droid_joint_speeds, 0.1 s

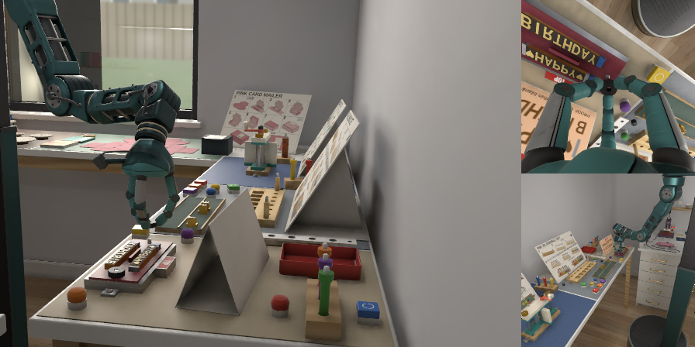R joints 9 22 77 -37 -83 -113, 517 -136 71, 0 0 -100, -23 97 0, 21, tips 0 -17 152, 17 10 152, -17 10 152. Torso joints 826. Base. Camera 1055 -980 372, -33 92 -20, 94 35 4

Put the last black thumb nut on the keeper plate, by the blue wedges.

[0.00, 0.00, 0.00, 0.00, 0.00, 0.00, 0.96, 0.000, 0.000, 0.000, 0.000, 0.000, 0.000, 0.000, 0.000, 0.000, 0.000, 0.000, 0.000, 0.00]
